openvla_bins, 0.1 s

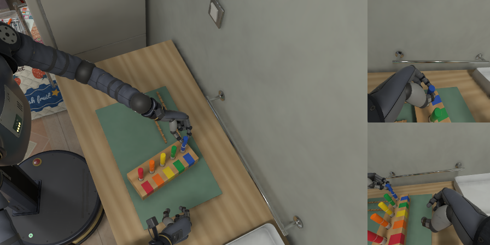R -30 295 1113, -20 -30 93, 98 -13 16, 17, tips 15 25 124, 15 69 126, 7 44 74, -10 40 66, -22 39 60. L 5 57 1242, 31 86 40, -83 45 -34, 6, tips 15 -30 124, 16 -59 125, 7 -45 63, -10 -43 55, -22 -42 51. Base. Camera 1302, 9 -46 -88

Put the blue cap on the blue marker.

128 128 128 128 128 128 44 128 128 128 128 128 128 128 128 128 128 128 128 128 128 128 127 130 133 128 128 128 0 128 128 128 128 128 128 128 128 128 128 128 128 128 128 128 128 128 128
